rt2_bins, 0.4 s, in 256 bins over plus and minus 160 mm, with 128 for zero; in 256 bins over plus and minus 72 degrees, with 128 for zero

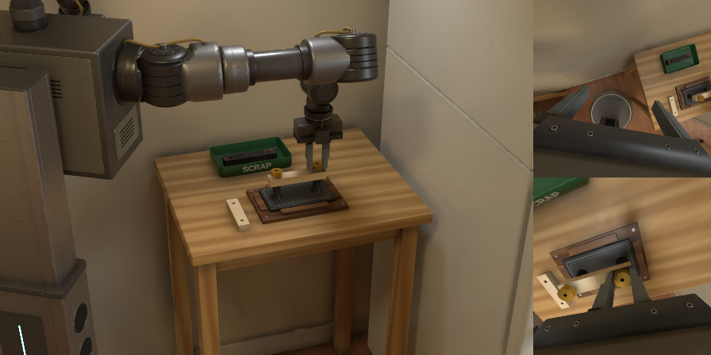R 439 -495 899, 0 0 -100, 43 -90 0, 26. L 336 19 1171, 34 0 -94, 1 -100 0, 110. Base. Camera -1361 -798 1930, 84 20 -51, 23 -97 -1

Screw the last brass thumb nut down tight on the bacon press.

0 128 128 128 128 128 46 209 128 128 128 128 128 128 0 128 128 128
